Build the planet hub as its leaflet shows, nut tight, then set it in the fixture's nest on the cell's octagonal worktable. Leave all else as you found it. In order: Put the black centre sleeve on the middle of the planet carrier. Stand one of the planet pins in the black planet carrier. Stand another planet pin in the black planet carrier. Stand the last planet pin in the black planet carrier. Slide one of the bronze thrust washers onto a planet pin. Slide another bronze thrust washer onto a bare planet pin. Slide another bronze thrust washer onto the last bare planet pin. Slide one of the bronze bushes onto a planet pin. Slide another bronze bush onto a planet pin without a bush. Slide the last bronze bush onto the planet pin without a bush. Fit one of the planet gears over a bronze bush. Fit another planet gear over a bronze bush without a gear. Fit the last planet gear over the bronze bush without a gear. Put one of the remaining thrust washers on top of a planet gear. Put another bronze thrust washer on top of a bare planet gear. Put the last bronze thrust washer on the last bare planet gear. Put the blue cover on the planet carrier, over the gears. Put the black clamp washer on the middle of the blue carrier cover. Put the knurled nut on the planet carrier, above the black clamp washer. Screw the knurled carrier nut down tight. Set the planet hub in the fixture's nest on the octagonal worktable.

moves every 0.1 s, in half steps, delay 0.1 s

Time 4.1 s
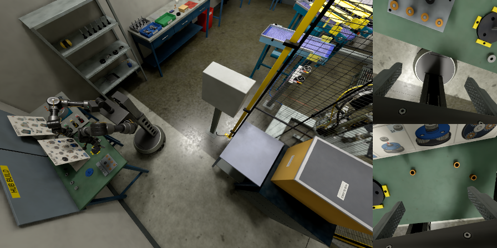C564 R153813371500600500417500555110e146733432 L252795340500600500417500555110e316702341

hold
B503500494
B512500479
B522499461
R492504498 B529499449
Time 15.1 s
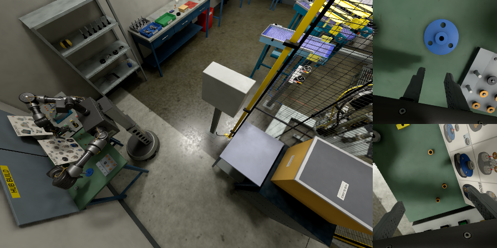C564 R145800370500600501426501432110e125700421 L206820267499600500558500582035e260724253

B533498474
B517499486
L507496504
hold
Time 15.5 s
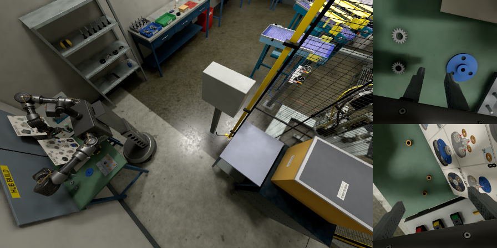C564 R130800370501600501421501439110e115700423 L183821263500600501564500577035e236724245

R508496502
hold
hold
hold
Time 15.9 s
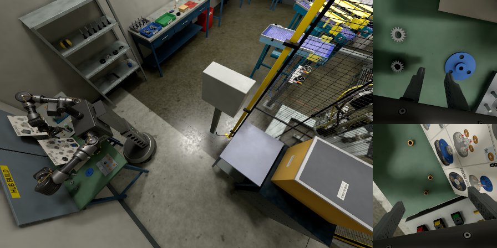C564 R132799371500600500421500438110e115700423 L185820264499600500564501577035e237724245

hold
L504498501
hold
hold
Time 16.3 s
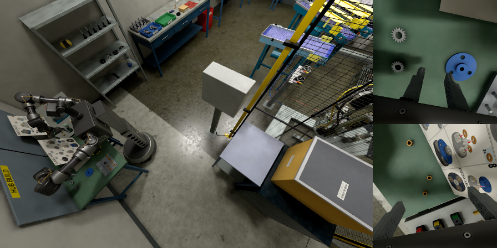C564 R132800370500600500421500438110e115701422 L185820264499600500564500577035e237724245

L478508490 B500500500
L453514482
L427522471
L411528469
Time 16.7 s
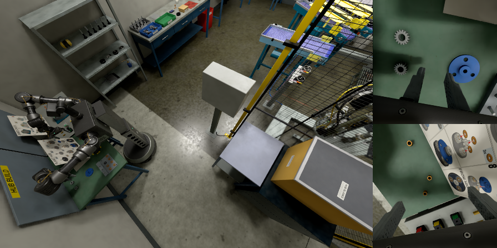C564 R132800370500600500421500438110e115701422 L181821262499600500564500577035e234725245

L400530479
L397526500498500500500e405520550
L401520530
L409514555
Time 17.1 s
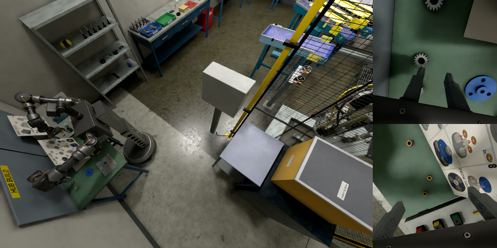C564 R132800370500600500421500438110e115700422 L163827258500600501564500577035e219730252

L414512571
L415510573
L416512571
L416512569
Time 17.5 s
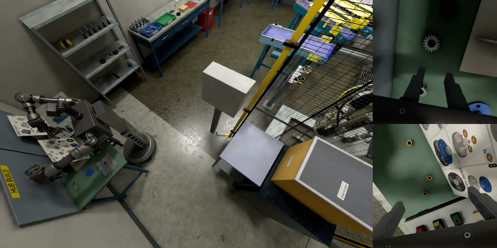C564 R132800370500600500421500438110e115700422 L146829270500600500564500577035e202734264

L421518566
L434524557
L453526539
L471520524
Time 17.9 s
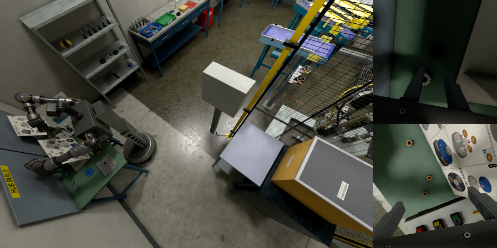C564 R131800370500600500421500438110e115701422 L131833282500600500564500577035e188740279

L487512509
hold
hold
hold
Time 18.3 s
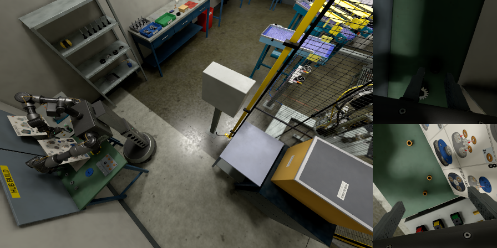C564 R132800370500600500421500438110e115701422 L127836285500600500564500577035e185743284

hold
L500518500
L500536500e495518505
L500544502
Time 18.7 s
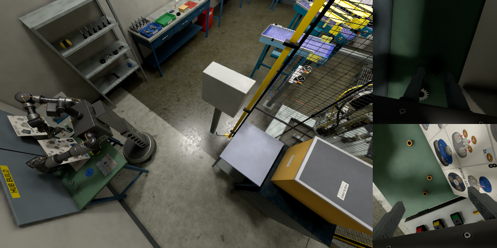C564 R132800370500600500421500438110e115701422 L127838285500600500564500577035e185744284

L498534501
L500522502
hold
hold
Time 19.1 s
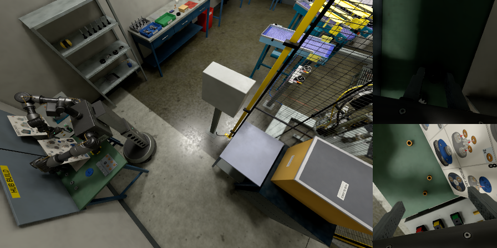C564 R131800370500600500421500438110e115700422 L127844285500600500564500577035e184748285

L502500500500500500477
hold
L500500500
hold
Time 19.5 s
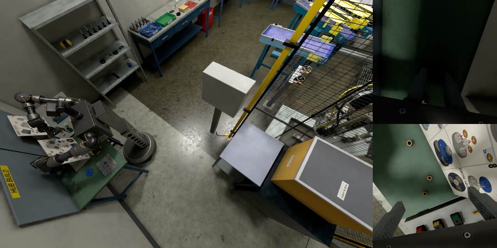C564 R132800370500600500421500438110e115700422 L127844285500600500564500577021e184748285

hold
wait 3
L500476500
L505452497
L523434481
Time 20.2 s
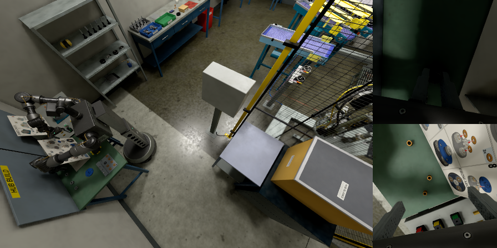C564 R131800370500600500421500438110e115700422 L127841285500600500564500577020e184747285

L546438464502500499500
L566452445
L577472435
L581486432e571470423
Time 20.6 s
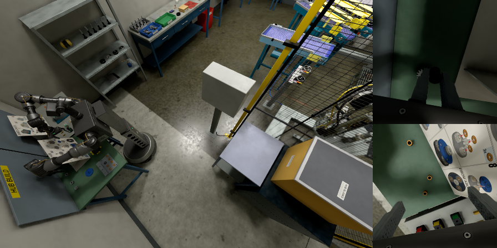C564 R132800370500600500421500438110e115700422 L136831278500600500564500577020e191738275

L581488432
L583488433
L583486435
L588486440
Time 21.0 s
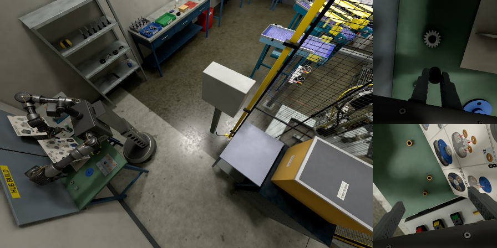C564 R131800370500600500421500438110e115701422 L152829265500600500564500577020e206733260

L592484454
L595478483e584472455
L596472512e582468463
L589470531e571470473
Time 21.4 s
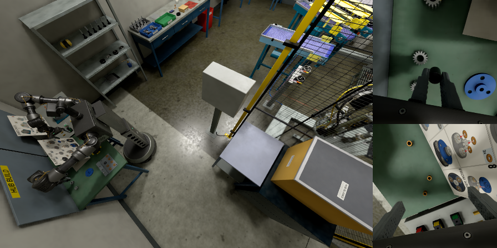C564 R132800370500600500421500438110e115701422 L170825258500600500564500577020e222729250

L576474532e561478479
L556480525
L535488515
L516494508
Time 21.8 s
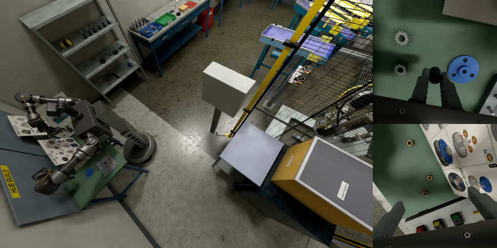C564 R132800370500600500421500438110e115700422 L183820263500600500564500577020e235724245

L505498503
hold
hold
B496500503
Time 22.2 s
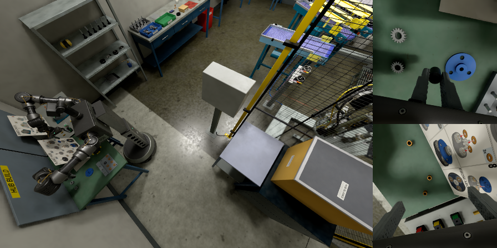C564 R132800370500600500421500438110e115700422 L184820264500600501564499577020e236724245

B485500511
B470499522
B456499533
L515494506 B447498539
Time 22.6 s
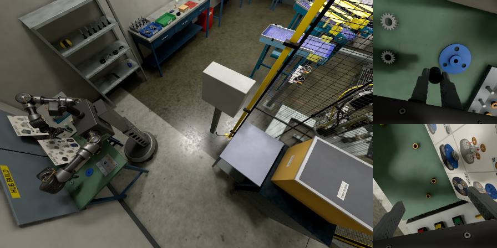C564 R138800369501600501424501435110e119701422 L196821265501600501560498580020e246724248

R511494505 B442498542
B444498541
L496500499 B451498535
B463499527
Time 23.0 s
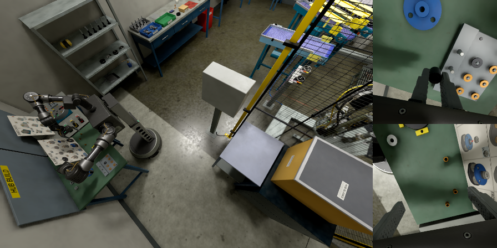C564 R163799372500600500433500426110e135700420 L233820276500600500550500587020e282724264

L493502496 B477500516
R494502499 L492502498
hold
hold
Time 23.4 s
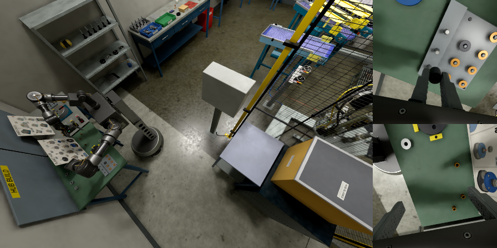C564 R170799374500600500436500423110e143700421 L244820281500600500547500589020e298724272

hold
hold
hold
hold
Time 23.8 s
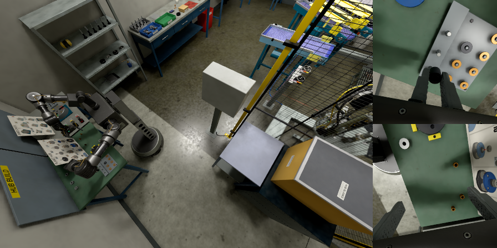C564 R170799373500600500436500423110e142700421 L243820280500600501546499589020e298724272

hold
L485500519500502500500
L471498540500504500500
L452498568500506500500
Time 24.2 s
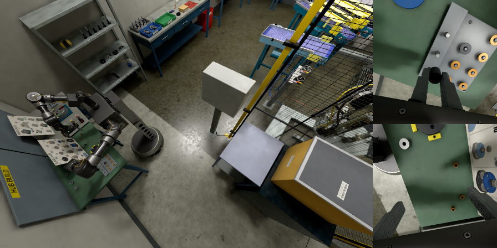C564 R169800373500600500436500423110e142700421 L242820282500600501547499588020e297724272

L439498585500508500500
L430498596500510500500e408494528
L428498597500510500500e402492537
L428498597500510500500e403492541
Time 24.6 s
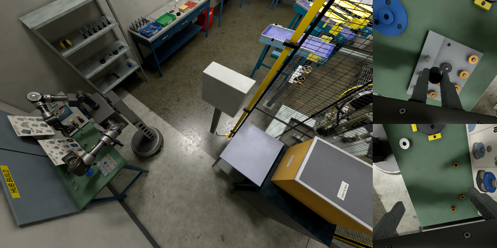C564 R169800373500600500436500423110e142700421 L230820298500600500552500586020e283723276

L430498596500510500500e406496546
L430498598500510500500e406498552
L430498598500510500500e409500557
L430498598500510502500e411500564
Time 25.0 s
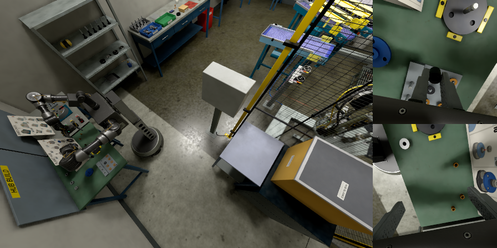C564 R169800373500600500436500423110e142700421 L216820317501600500557500582020e264722285

L430498596500508502500e417500567
L439498585502508500500
L448498573502508500500
L464498551
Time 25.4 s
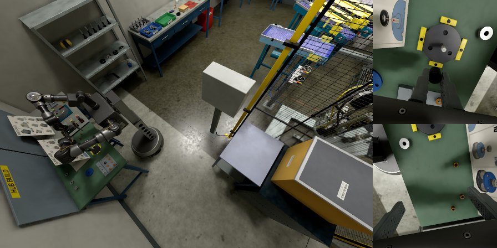C564 R169800373500600500436500423110e142700421 L203819334500600500562500578020e247723298

L477500533
hold
L497500505500502500500
hold
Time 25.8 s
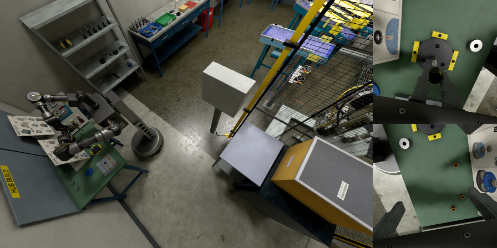C564 R169800373500600500436500423110e142700421 L199819340500600500563500577020e241724304

hold
hold
L498516500
L498534500500500502500
L500538500
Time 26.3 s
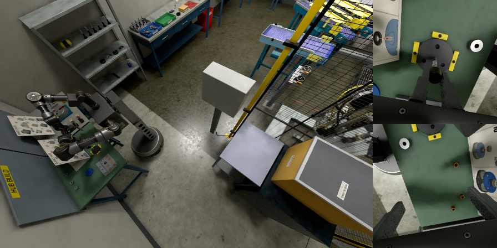C564 R169800373500600500436500423110e142700421 L199821340500600500564500577020e241724304

L500530500
L500520500
L500518500
L500522500
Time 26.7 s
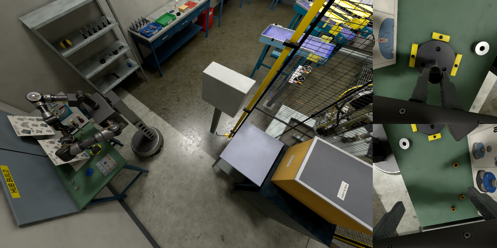C564 R169800373500600500436500423110e142700421 L199827340499600500564500577020e239729303

L500532500
L500538500e490522506
L500540500
L500540500
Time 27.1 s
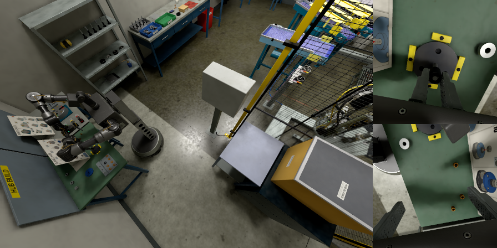C564 R169800373500600500436500423110e142700421 L199833340500600500564500577020e238733304

L500538500
L500532500
L500522500
L500512500
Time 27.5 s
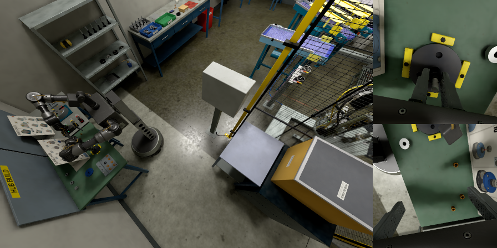C564 R169800373500600500436500423110e142700421 L199840340500600500564500577020e237738304

hold
hold
L500500500500500500510
L500500500500500500509
hold
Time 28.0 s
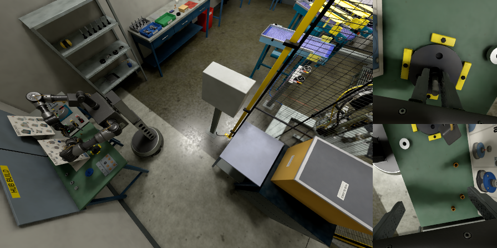C564 R169800373500600500436500423110e142700421 L199841340499600500564500577021e237739304

hold
L502496500
L502478500
L502452499
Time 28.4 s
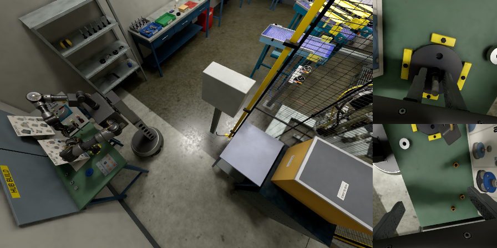C564 R169800373500600500436500423110e142700421 L199841340499600500564500577029e237739304

L508426492
L521414481498500500495
L546436456e551444462
L569472431500500498500e569466441
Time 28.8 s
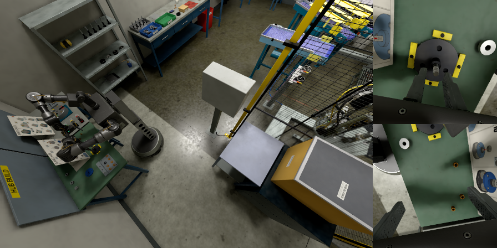C564 R169800373500600500436500423110e142700421 L200829339499600500564501577029e240730302

L580498413
L580504405
L572506403
L565506399
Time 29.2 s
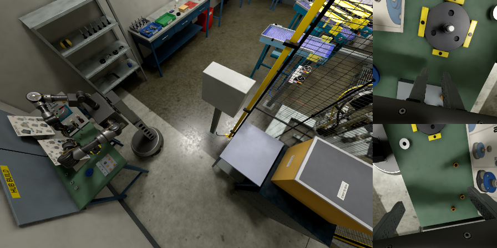C564 R169800373500600500436500423110e142700421 L214825324500600500564500577024e255726289

L554506394e587498450
L546506394
L536510402
L530516417
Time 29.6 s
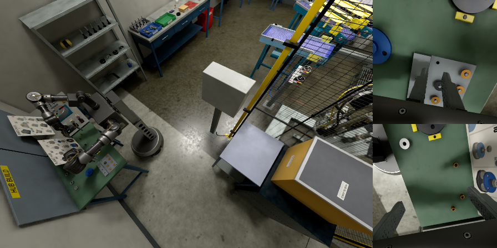C564 R169799373500600500436500423110e142700421 L225827304500600500564500577024e272726279

L518522445
L509522473
L502514492
L500506498
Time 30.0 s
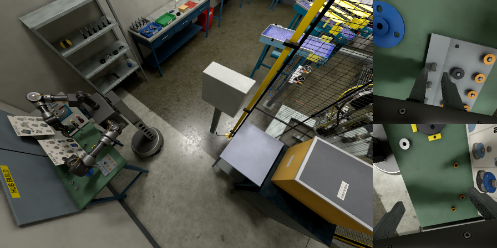C564 R170800373500600500436500423110e142700421 L230830292500600500564500577024e280730275

hold
hold
hold
L500512500
